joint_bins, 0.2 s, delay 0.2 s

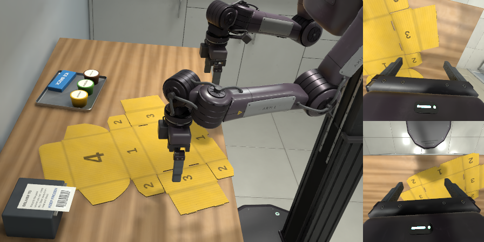R joints -10 0 -20 117 -12 -107 31, 364 -89 174, 0 0 -100, 0 100 0, 110. L joints 17 -4 18 81 -56 -101 40, 510 244 131, 0 0 -100, 0 100 0, 110. Torso joints 945. Base. Camera 642 974 784, -15 -80 -58, -99 12 10

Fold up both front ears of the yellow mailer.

128 128 128 128 128 128 128 255 128 128 128 128 128 128 128 255 128 121 97 151
